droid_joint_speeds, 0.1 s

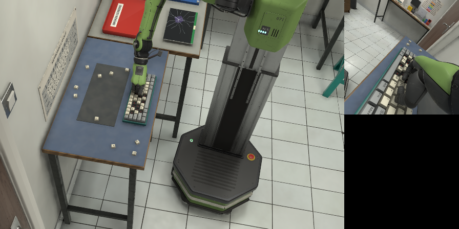R joints -58 54 84 13 48, 132 -460 24, -1 1 -100, 99 14 -1, 8, tips 18 30 106, 18 63 106, 6 43 74, -10 40 66. Torso joints 866. Base. Camera 1375 -138 1517, -61 -8 -79, -26 96 10

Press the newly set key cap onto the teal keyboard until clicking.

[-0.28, 0.44, 0.08, 0.16, 0.43, 0.87, -0.002, -0.032, 0.004, -0.006, 0.046, 0.006, 0.000, 0.000, 0.000, 0.000, 0.000, 0.000, 0.001, 0.000, 0.000, 0.00]
